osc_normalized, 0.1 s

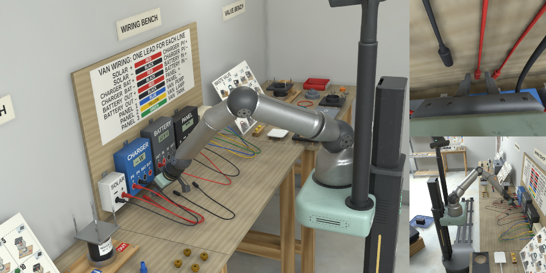R 690 173 22, 63 -12 -77, 18 98 0, 31. Base. Camera -273 1567 951, 43 -81 -39, -90 -44 -8

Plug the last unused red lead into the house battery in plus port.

[0.002, -0.001, -0.002, 0.000, 0.000, 0.000, 0.45, 0.000, 0.000, 0.000]
